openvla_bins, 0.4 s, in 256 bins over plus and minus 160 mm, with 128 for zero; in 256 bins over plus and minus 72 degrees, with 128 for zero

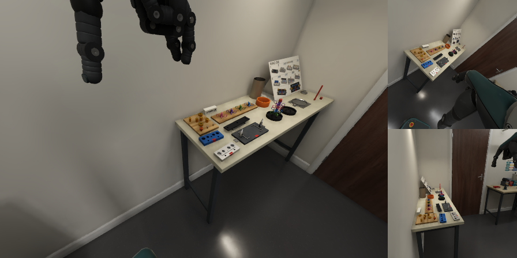R -59 -83 176, 0 78 62, 70 -45 56, 96, tips 15 -12 123, 24 105 124, 6 106 125, -10 40 66, -21 39 60. Base. Head 44 39. Camera 552, 0 -78 -62

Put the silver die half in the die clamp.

128 128 128 128 128 128 255 128 128 128 128 128 128 128 128 128 128 128 128 128 128 128 182 71 154 128 128
